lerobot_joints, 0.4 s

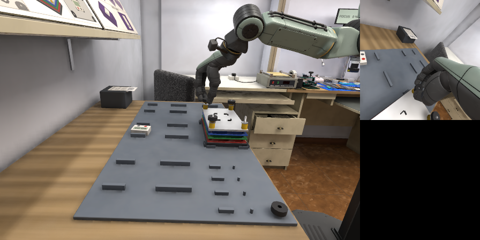R joints -15 6 95 -35 -85 66, 585 19 103, 2 -1 -100, 60 -80 2, 16, tips 19 37 148, 30 71 150, 8 74 150, -14 51 67. Torso joints 788. Base. Camera 569 716 281, 14 -92 -36, -99 -16 3
{"j1.pos": -14.7, "j2.pos": 6.3, "j3.pos": 94.5, "j4.pos": -34.7, "j5.pos": -84.6, "j6.pos": 66.2, "grip.pos": 14, "thumb_x.pos": 19.0, "thumb_y.pos": 37.2, "thumb_z.pos": 148.2, "index_x.pos": 30.5, "index_y.pos": 70.8, "index_z.pos": 150.3, "middle_x.pos": 8.0, "middle_y.pos": 73.7, "middle_z.pos": 149.9, "ring_x.pos": -13.5, "ring_y.pos": 51.3, "ring_z.pos": 66.9, "t1.pos": 788.1, "forward.pos": 0.0, "left.pos": 0.0, "turn_left.pos": 0.0}

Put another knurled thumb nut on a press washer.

{"j1.pos": -17.1, "j2.pos": 14.4, "j3.pos": 83.9, "j4.pos": -39.0, "j5.pos": -100.0, "j6.pos": 89.6, "grip.pos": 1, "thumb_x.pos": 19.9, "thumb_y.pos": 40.3, "thumb_z.pos": 147.1, "index_x.pos": 30.5, "index_y.pos": 68.8, "index_z.pos": 149.4, "middle_x.pos": 8.0, "middle_y.pos": 71.8, "middle_z.pos": 148.9, "ring_x.pos": -13.5, "ring_y.pos": 50.5, "ring_z.pos": 67.5, "t1.pos": 788.0, "forward.pos": 0.1, "left.pos": 0.0, "turn_left.pos": 0.0}
